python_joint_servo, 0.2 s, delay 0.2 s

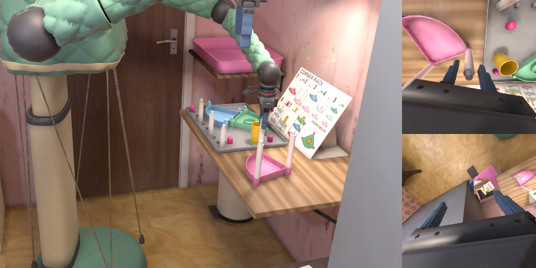R joints -59 85 86 102 93 -116 8, 524 -764 1463, 0 0 -100, 0 100 0, 110. L joints 73 19 -100 91 -107 75 -104, 731 -74 952, 0 0 -100, -1 100 0, 44. Torso joints 913. Base. Camera 382 -1832 1712, 5 91 -42, 100 -3 5
right.servo_j([-1.034, 1.487, 1.495, 1.786, 1.625, -2.024, 0.144])
right.gripper.move(0.110)
left.servo_j([1.277, 0.337, -1.748, 1.591, -1.866, 1.305, -1.813])
left.gripper.move(0.044)
torso.move(0.913)
base.move(0.000, 0.000, 0.000)

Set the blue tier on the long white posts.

right.servo_j([-1.033, 1.485, 1.496, 1.789, 1.625, -2.025, 0.146])
left.servo_j([1.329, 0.401, -1.711, 1.704, -1.836, 1.364, -1.676])
